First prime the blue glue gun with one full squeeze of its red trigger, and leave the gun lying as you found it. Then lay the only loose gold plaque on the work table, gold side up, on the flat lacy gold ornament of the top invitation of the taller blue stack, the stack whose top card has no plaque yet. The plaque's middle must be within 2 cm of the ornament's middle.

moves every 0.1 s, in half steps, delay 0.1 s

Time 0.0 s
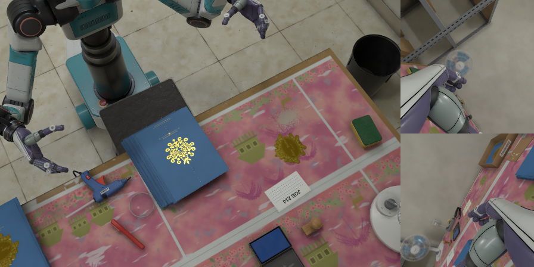C567 R403784361599491505508531405093t515490622i521603619m504605623r487605619l472601598e338851424 L531767452470486406405507529093t515510622i521397619m504395623r487394619l472399598e498852529

hold
R502502501499502504500 L504504493503498499500t500496500i500503501m500504500r500504500l500502501
R503504499499506509500 L511512481511498498500t500493500i500506502m500507500r500507500l500505503
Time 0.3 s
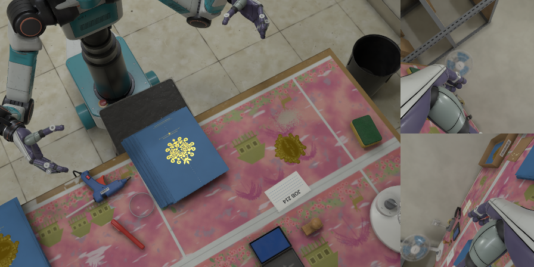C567 R403784361600492505508531405093t515490622i521603619m504605623r487605619l472601598e338851424 L532768452470486406405507529093t515510622i521397619m504395623r487395619l472399598e498852529

R506508499500510514500t500502500i500499500m500499500r500499500l500499501 L518522466518496498500t500490500i500509503m500510500r500510500l500507504
R507510500498514521500t500508501i500496501m500498500r500497500l500498501 L524530454522492496500t500490500i500510503m500510500r500510500l500507503
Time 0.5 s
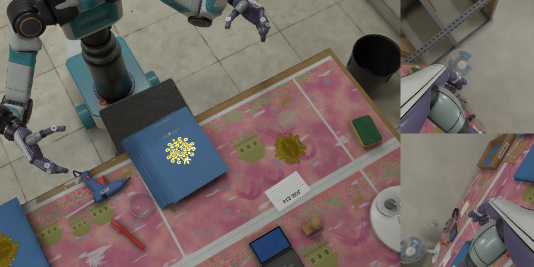C567 R404785361600496502503530405093t515490622i521603619m504605623r487605619l472601598e338850424 L533770449471491405404506529089t515504622i521401621m504400623r488400620l472402600e500851530

R510514499498516525500t500501500i500501500m500499500 L528536444527492496500t500489500i500510502m500511500r500510500l501507503
R513516499498516528500t500507501i500497501m500497500r500497500l500498501 L534540436531492497500t500489500i500510501m500511500r500510500l501507503
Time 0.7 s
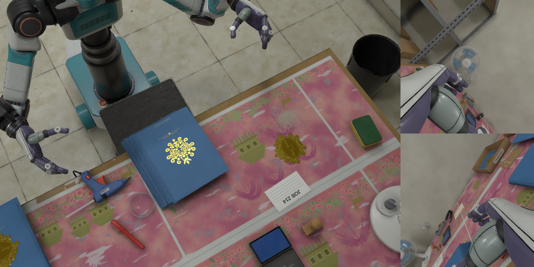C567 R405787360600504497496530405093t515495623i521601620m504604623r488603620l472600599e336849423 L536774443474500403404505526076t515498622i521408622m504407623r488407620l472407603e502849530

R513518499499518531500t500499499i500501500m500498500r500499500l500501500 L537542434532490495500t500490500i500511501m500511500r500511500l500506502
R513518499499518531500t500499500m500499500r500499500l500499501 L536544433535490495500t500493500i500505500m500505500r500504500l500507502
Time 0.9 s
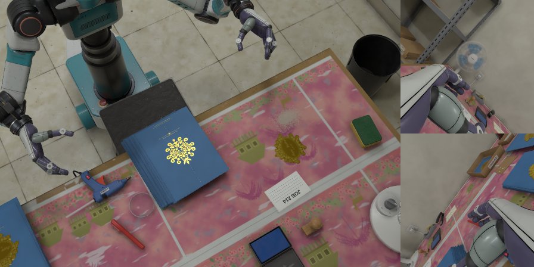C567 R406789360598515490486528405090t515496623i521601620m504602623r488602620l472599600e334847421 L540779436477512404403503524062t515491622i521414623m504414623r488413620l472411604e507845529

R513516499499518531500t500508501i500497501m500497501r500499500 L536544433535490495500t500496500i500504500m500504500r500504500l500503501
R514518497499518531500t500501500i500499500m500498500l500501500 L536544433532490495500t500497500i500503500l500504501
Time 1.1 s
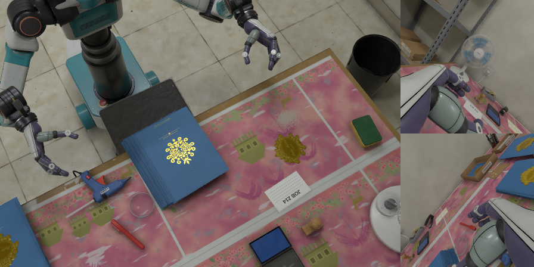C567 R408792360595526483477526406092t515495622i521602620m504602623r488601620l472599600e332844418 L544784428481525405402502521053t515486622i521418623m504418623r488417620l472415606e512841527

R514518497499518531500t500500499i500497501m500497500r500498500l500499501 L534544431532490495500t500505500i500499500r500501500l500497499
R514516500496518531500t500499500m500500499r500497500l500497501 L535544430535490495500t500502500i500500499r500501500l501500500
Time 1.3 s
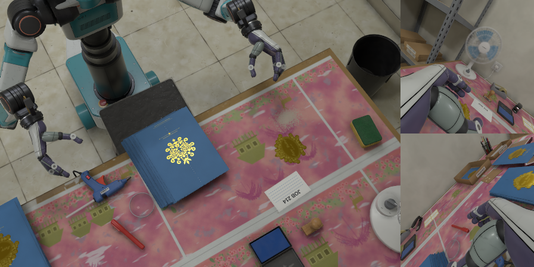C567 R409794359590537477467522408086t515499623i521600620m504600623r488600620l472599600e332840415 L548790421484537408402502517050t515485622i521420623m504420623r488419620l472417606e516836523

R513516499496520531500t501512501i500493502m500497500 L535542430535490495500t500499500i500499500m500501500l500502501
R514518497499520531500t500501500i500498501l500499500 L535542430532490495500t501485498i500507500m500504499l500503501
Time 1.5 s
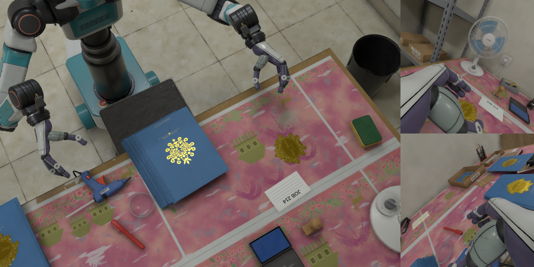C567 R410796359583547470458516410085t515498623i521598621m504599623r488598620l472597601e332837411 L553795414489549414401502514053t515488622i521419623m504420623r488419620l473415606e519832518

R514518497499518531500t500500499i500498500m500498500r500498500 L534544429532490495500t500498500i500501500m500499500
R513518499499518531500t500505499i500495501m500496500r500497500l500498501 L534544429533490494500i500499500m500499500
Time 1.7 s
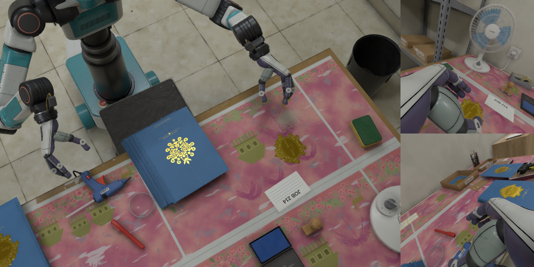C567 R411799358575556463450510414079t515503623i521595621m504597623r488597620l472596601e334833407 L557800406492559420401502511043t516480622i521423623m504422623r488419620l472418606e522828510

R513518499499518531500t500498499i500499500m500499500r500499500l500504498 L534544429533490494500
R516516498499518531500t500501500i500498501m500499500r500499500l500502499e515448460 L535544427532490495500
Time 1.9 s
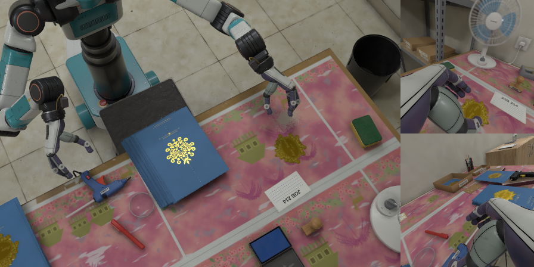C567 R412801358565563458443503418074t515505622i521593622m504595623r488595620l472595601e338830403 L561806399497569428400503507048t515484622i521421623m504420623r488419620l472418606e522825502

R515532496498516528500t500496500i500501500m500499500l500499501e491434463 L533544426534490496500
R514554490499514523500l500499501e486444474 L533544426533490494500
